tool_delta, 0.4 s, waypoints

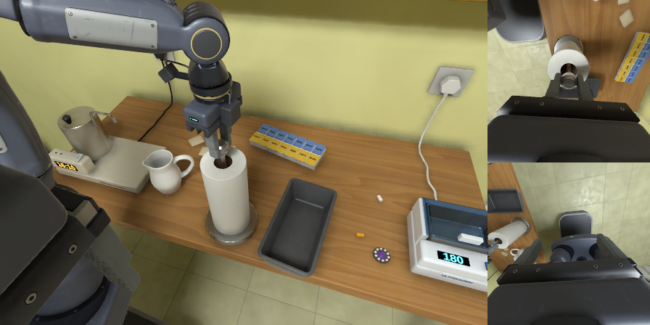R -115 190 20, 0 100 0, -37 0 -93, 110. L -66 391 413, 0 100 0, 51 0 86, 30. Camera 675, -3 73 68, 100 5 0

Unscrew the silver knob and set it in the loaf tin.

R500500500500500500500 L499500498500500440493
